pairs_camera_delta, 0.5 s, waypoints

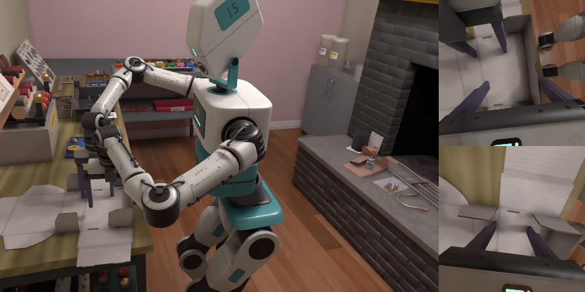R -429 168 1262, -2 97 23, 97 -4 23, 85. L -348 182 1174, -12 81 57, 97 -3 24, 128. Base. Camera 1559, 7 -90 -43

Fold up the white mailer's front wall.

R: position x=-4 y=-6 z=-2 rotation rx=+2.9 ry=-0.5 rz=+0.4 grip=+1 | L: position x=-8 y=+39 z=+17 rotation rx=+0.3 ry=+0.3 rz=-1.8 grip=-8 | base forward=+0 left=+0 turn_left=+0.0
